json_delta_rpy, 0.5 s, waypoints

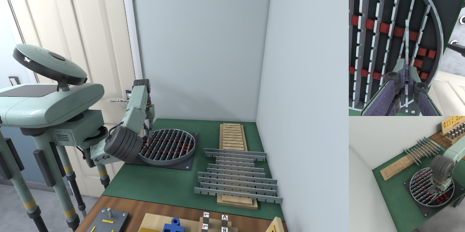R 422 166 959, 1 -1 -100, -97 -24 -1, 3. Base. Camera 786 -651 1444, -24 88 -41, 97 23 -7

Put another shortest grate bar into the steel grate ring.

{"arm": {"position": {"x": -36.9, "y": 1.2, "z": -7.6}, "rotation": {"roll": 0.4, "pitch": 0.4, "yaw": -13.6}, "grip": 0.00}}
